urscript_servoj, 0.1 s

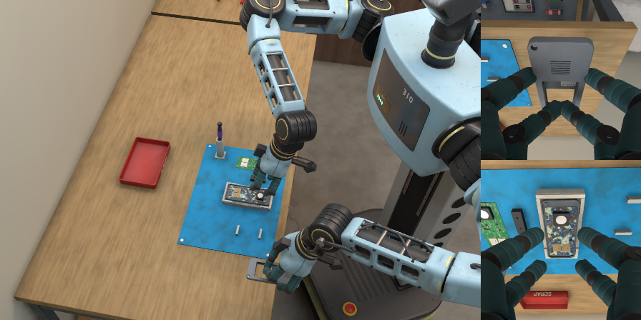R joints 104 16 -107 109 -96 83 -147, 420 -22 86, 25 -15 -96, 49 87 0, 30, tips 19 -23 131, 19 23 131, -19 23 131, -19 -23 131. L joints 119 68 -123 123 85 -57 -64, 478 223 113, 35 -19 -91, 48 87 0, 41, tips 19 28 130, 19 -29 131, -19 -4 130, -19 5 130. Torso joints 658. Base. Camera 707 680 1135, -19 -59 -79, -95 31 0
servoj([1.8120, 0.2727, -1.8658, 1.9079, -1.6788, 1.4403, -2.5657]) # right
rq_move(187) # right
set_thumb([0.019, -0.023, 0.131]) # right
set_index([0.019, 0.023, 0.131]) # right
set_middle([-0.019, 0.023, 0.131]) # right
set_ring([-0.019, -0.023, 0.131]) # right
servoj([2.0687, 1.1817, -2.1437, 2.1397, 1.4819, -1.0033, -1.1113]) # left
rq_move(162) # left
set_thumb([0.019, 0.028, 0.130]) # left
set_index([0.019, -0.029, 0.131]) # left
set_middle([-0.019, -0.004, 0.130]) # left
set_ring([-0.019, 0.005, 0.130]) # left
set_torso([0.658])
set_base([0.000, 0.000, 0.0000])

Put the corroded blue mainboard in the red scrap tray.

servoj([1.8121, 0.2720, -1.8686, 1.9070, -1.6834, 1.4394, -2.5694]) # right
rq_move(188) # right
servoj([2.0682, 1.1798, -2.1429, 2.1393, 1.4820, -1.0031, -1.1095]) # left
rq_move(195) # left
set_thumb([0.019, 0.002, 0.121]) # left
set_index([0.019, 0.011, 0.113]) # left
set_middle([-0.019, 0.028, 0.104]) # left
set_ring([-0.019, -0.029, 0.104]) # left
